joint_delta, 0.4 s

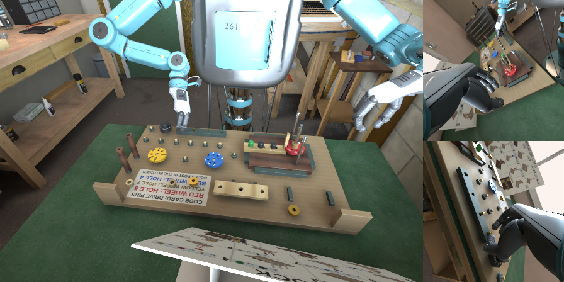R joints 44 57 -92 134 -8 -74 64, 354 -206 839, 21 -25 -95, 91 42 9, 6, tips 18 32 106, 18 63 108, 6 44 74. L joints 38 48 -14 92 87 -95 -58, 460 322 981, 0 0 -100, -20 98 0, 26, tips 15 -26 124, 24 -68 126, 6 -68 125. Torso joints 342. Base. Camera 925 5 1306, -74 -12 -66, -14 99 -3

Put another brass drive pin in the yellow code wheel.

R492494498481495513505499t499499500i500500499m500500500 L500500500500500500500501t500500500i500500500m500500500 B500500500
